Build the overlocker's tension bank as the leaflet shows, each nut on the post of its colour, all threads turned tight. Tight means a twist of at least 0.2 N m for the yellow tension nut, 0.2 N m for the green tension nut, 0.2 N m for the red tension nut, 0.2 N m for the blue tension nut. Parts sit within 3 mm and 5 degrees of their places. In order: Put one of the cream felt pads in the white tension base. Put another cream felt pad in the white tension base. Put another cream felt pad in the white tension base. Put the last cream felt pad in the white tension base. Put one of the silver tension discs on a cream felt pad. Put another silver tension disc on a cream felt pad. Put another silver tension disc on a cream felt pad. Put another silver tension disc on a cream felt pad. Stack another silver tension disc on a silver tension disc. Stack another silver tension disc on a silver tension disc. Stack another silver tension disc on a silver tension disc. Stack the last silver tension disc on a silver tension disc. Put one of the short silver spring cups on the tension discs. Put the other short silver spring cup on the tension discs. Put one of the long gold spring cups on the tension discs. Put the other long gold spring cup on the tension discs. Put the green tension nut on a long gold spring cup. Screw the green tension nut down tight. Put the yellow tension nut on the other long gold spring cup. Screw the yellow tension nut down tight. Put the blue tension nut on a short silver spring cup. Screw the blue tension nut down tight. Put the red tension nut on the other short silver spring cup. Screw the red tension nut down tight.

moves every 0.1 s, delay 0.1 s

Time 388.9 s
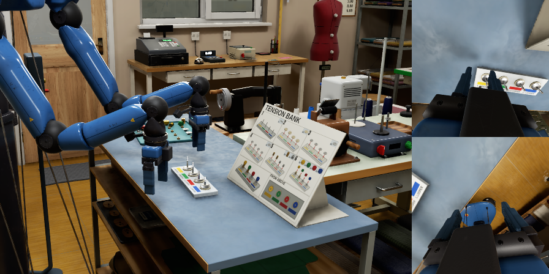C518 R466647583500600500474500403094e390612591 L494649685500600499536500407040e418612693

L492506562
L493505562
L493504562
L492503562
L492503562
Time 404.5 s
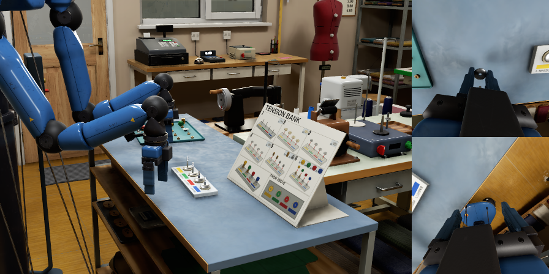C518 R466647583500600500474500403094e390612591 L466652711508600502510501401028e386622701

L526494441
L526494441498500500500
L526495441498500501500
L525497442498500502500
L524499444499500503500
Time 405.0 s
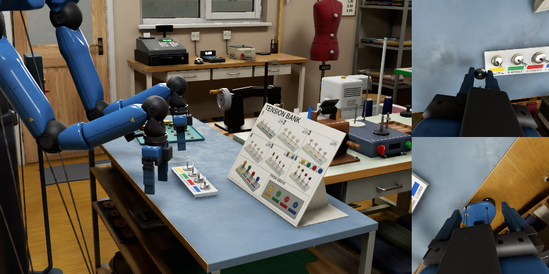C518 R466647583500600500474500403094e390612591 L480649679507600499510499401028e401619695

L521500451500500504500
L517501460500500504500
L513504471500500502500
L508505481500500501500
L503504491
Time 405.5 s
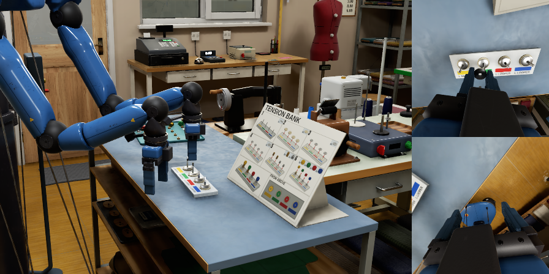C518 R466647582500600500474500403094e390612591 L490651657501600500510500401028e416612684

L501502498
L500501501500500500500
hold
L500500500
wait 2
L500501500
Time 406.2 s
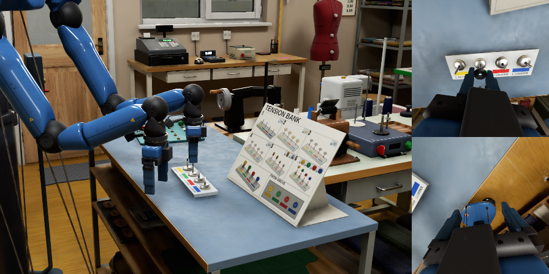C518 R466647583500600500474500403094e390612591 L490652656500600500510500401028e417611683

L500503500
L500503500
L500503500
L499506500
L499510500
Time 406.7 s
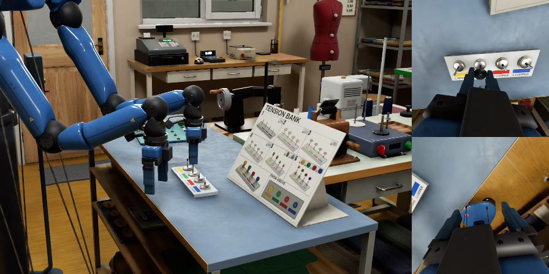C518 R466647583500600500474500403094e390612591 L490653655500600500510500401028e417611683

L500513500
L500515500
L500515500
L499513500
L499509500
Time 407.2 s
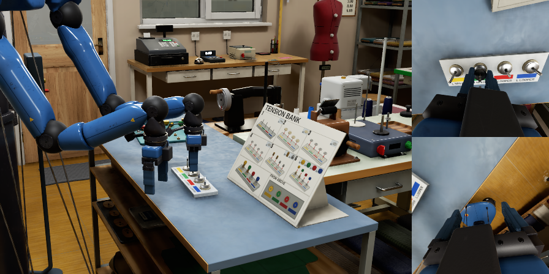C518 R466647583500600500474500403094e390612591 L490660655500600500510500401027e416612684

L499505500500500500513
hold
hold
hold
hold
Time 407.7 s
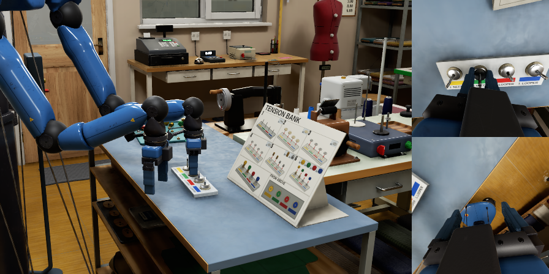C518 R466647583500600500474500403094e390612591 L490663655501600500510500401027e415612684

hold
hold
L500497500
L500494500
L500487500
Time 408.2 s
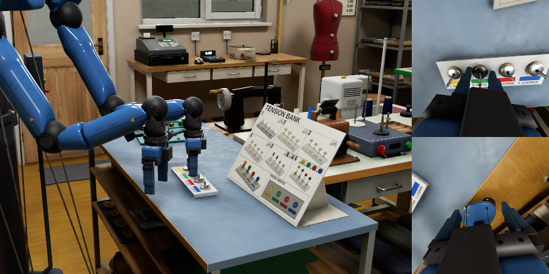C518 R466647583500600500474500403094e390612591 L490662655500600500510500401040e415612684

L500479501
L500473507
L499471515
L497478530499499499500
L496489544499498498500
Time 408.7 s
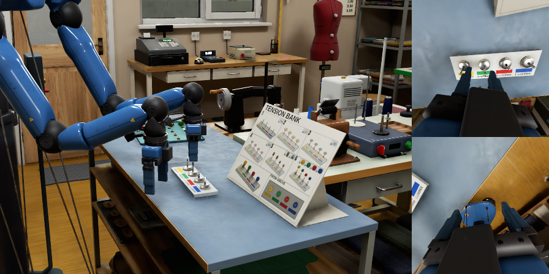C518 R466647582500600500474500403094e390612591 L490650660501600500511500401040e416611685

L496497555500498498500
L495502561500497498500
L494504562501497499500
L494504563501496500500
L495504563501496500500
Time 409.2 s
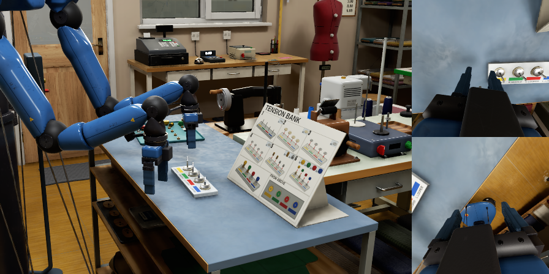C518 R466647583500600500474500403094e390612591 L487649692504600499516499401040e409616696

L494504563501496501500
L494504563501496502500
L494504562501496502500
L495503563501496502500
L495503563501496502500
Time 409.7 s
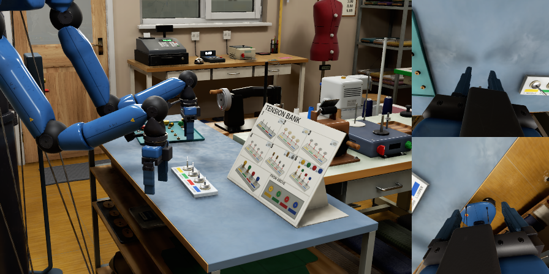C518 R466647583500600500474500403094e390612591 L483651726502600500523499403040e408616707

L494503562500496501500
L494503563500495501500
L495504563501496500500
L495504563501496500500
L495503563501496500500
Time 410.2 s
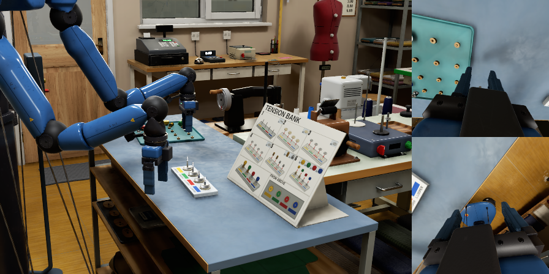C518 R466647583500600500474500403094e390612591 L480654761500600499531499405040e412612720

L495503563501497500500
L495503560501498500500
L496503558501498500500
L496503551
L497503542
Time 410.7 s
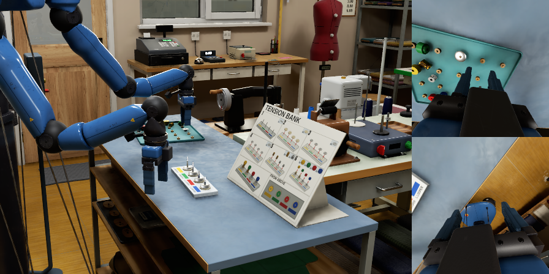C518 R466647583500600500474500403094e390612591 L476656794500600499536500407040e417602738

L498504530
L499505519
L500505508
L501503502
hold
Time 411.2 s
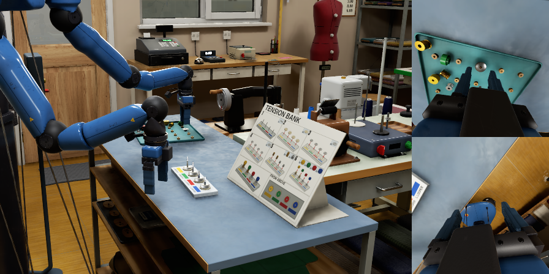C518 R466647583500600500474500403094e390612591 L475658806500600500536500407040e420594748

hold
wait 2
L500501500
L500504500
L500509500
L501514500
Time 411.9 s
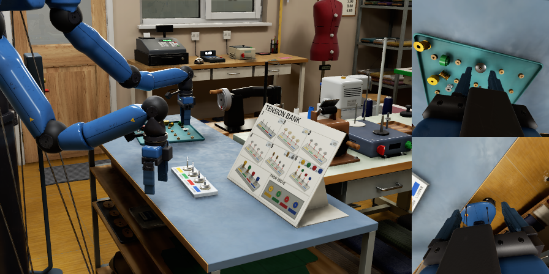C518 R466647583500600500474500403094e390612591 L475659806500600500536500407040e420594748

L501514499
L500512499
L500507500
L500503500500500500483
hold
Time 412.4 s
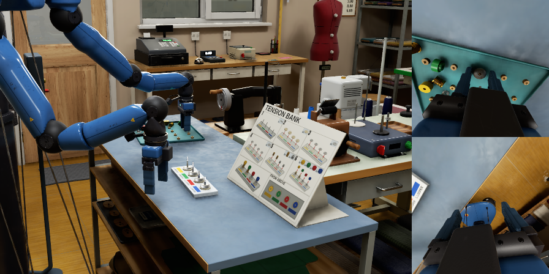C518 R466647583500600500474500403094e390612591 L475666805500600500536500407040e421593748

hold
hold
hold
hold
hold
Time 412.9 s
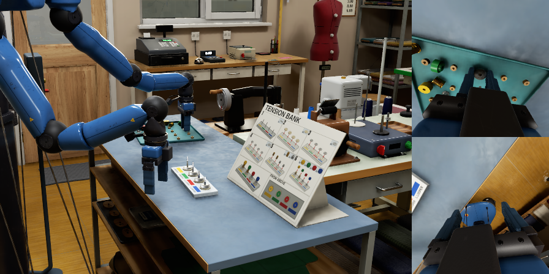C518 R466647583500600500474500403094e390612591 L476666805500600500536500407029e421593748

L499498500
L499495500
L500489500
L500484497
L501481485
L501481471
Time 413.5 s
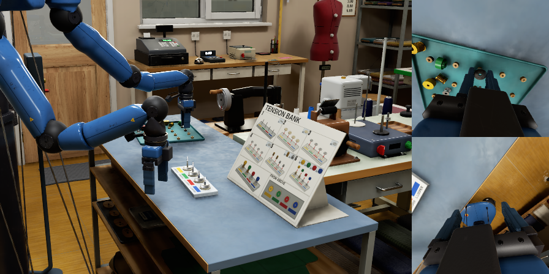C518 R466647583500600500474500403094e390612591 L476662805500600500536500407029e421594747

L502486458
L503492448
L503496442
L503497440
L503497440
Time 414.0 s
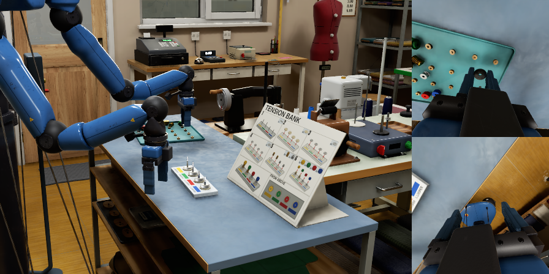C518 R466647583500600500474500403094e390612591 L477655781500600501536501407029e415607732

L503497439499500500500
L503497439
L503496439
L503496439500500499500
L503497439
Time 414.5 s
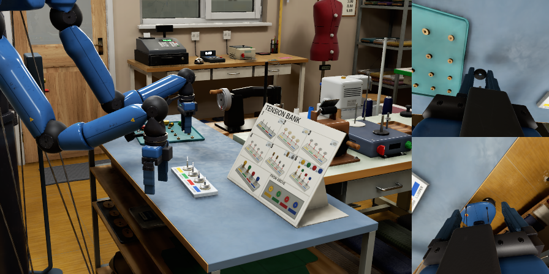C518 R466647583500600500474500403094e390612591 L479653749500600501536501407029e409615715

L504497439499500498500
L504497439499500497500
L504496439
L504496439499500498500
L504496439
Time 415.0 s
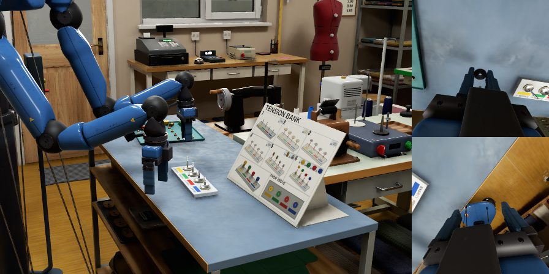C518 R466647583500600500474500403094e390612591 L482651715504600501536500407029e404618704

L503496440498500499500
L503496442
L503497445
L503500452499500502500
L502502461
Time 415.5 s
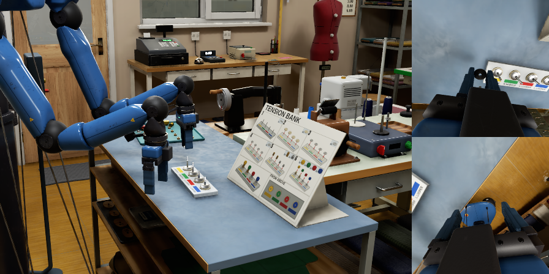C518 R466647583500600500474500403094e390612591 L484649683506600500536498407029e406617695

L501504472500500502500
L500505483500500503500
L500503493
L500502498500500502500
hold
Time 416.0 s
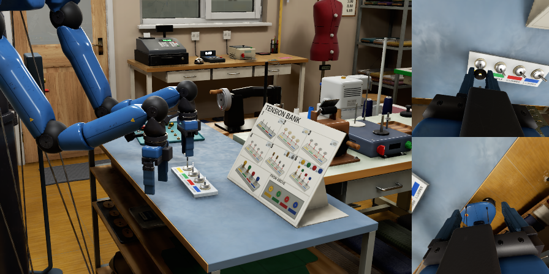C518 R466647583500600500474500403094e390612591 L485651670501600500536499407029e410615690

hold
hold
L499502500
L500503500
L500503500
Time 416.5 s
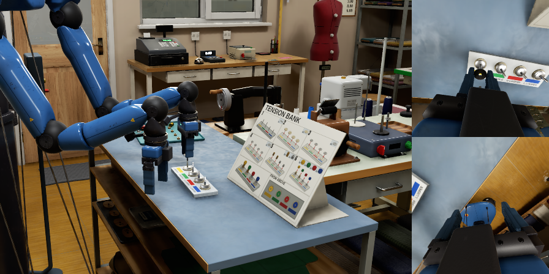C518 R466647583500600500474500403094e390612591 L485652670500600500536500407029e410615690

L500503501
L499506501
L500509500
L500513499
L500516500
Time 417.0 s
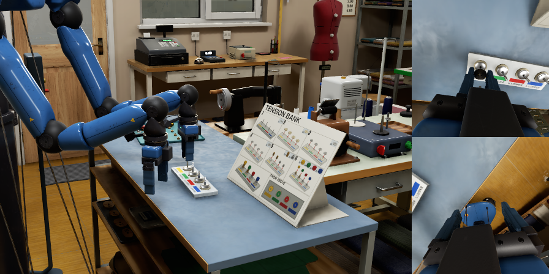C518 R466647583500600500474500403094e390612591 L485656670500600500536500407029e410615690

L500515500
L500513500
L499508500
L500504500500500499511
L500501500
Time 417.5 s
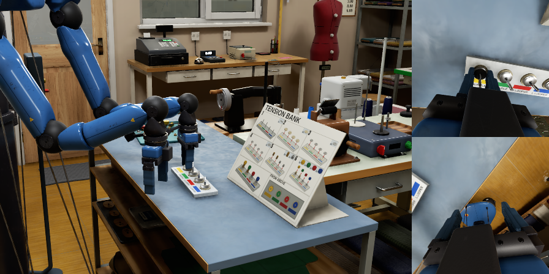C518 R466647583500600500474500403094e390612591 L485663670500600500536500407029e408616690

hold
hold
hold
L500498500
L500495500
L500488500499500498500
